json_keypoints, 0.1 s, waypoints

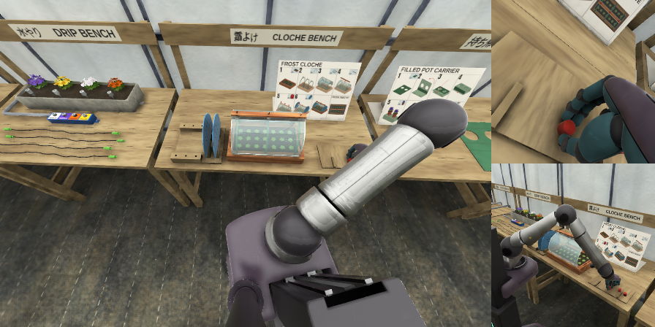R 359 -480 26, 0 0 -100, 97 -26 0, 16, tips 15 29 124, 24 60 125, 7 61 125, -10 40 67, -21 39 59. Base. Camera 7 137 787, 50 -11 -86, -21 -98 0
{"arm": {"points": [358.7, -480.9, 146.2, 341.6, -475.7, 26.1, 376.7, -485.0, 26.2], "thumb": [15.0, 29.2, 124.3], "index": [23.9, 60.2, 125.4], "middle": [6.5, 60.9, 125.4], "ring": [-9.6, 39.8, 66.5], "little": [-20.7, 39.2, 59.4]}, "base": [0.0, 0.0, 0.000]}

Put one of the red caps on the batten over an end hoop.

{"arm": {"points": [358.4, -480.7, 146.8, 349.1, -477.6, 26.8, 368.6, -482.8, 26.8], "thumb": [15.6, 37.2, 122.9], "index": [23.3, 60.0, 125.2], "middle": [6.0, 56.9, 124.0], "ring": [-9.7, 39.8, 63.6], "little": [-20.7, 39.2, 57.4]}, "base": [-0.3, 0.3, 0.000]}
